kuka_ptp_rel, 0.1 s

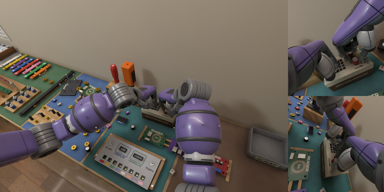R joints 63 13 -24 78 49 -81 -37, 573 -56 83, 1 1 -100, 48 88 1, 3, tips 14 34 124, 16 61 125, 6 44 67, -10 40 59. L joints 56 12 -40 92 7 -68 48, 589 3 77, 16 -23 -96, -99 -3 -15, 0, tips 21 -44 81, 17 -47 124, 6 -44 75, -10 -40 67. Torso joints 456. Base. Camera 182 -198 630, 58 36 -74, 45 -89 -7

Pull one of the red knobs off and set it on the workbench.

R: PTP_REL {A1 0.03, A2 -0.01, A3 -0.01, A4 0.07, A5 -0.01, A6 -0.06, A7 0.08}
R: GRIP(0.0)
R: SET_middle({middle_x 0.0, middle_y 0.1, middle_z -1.5})
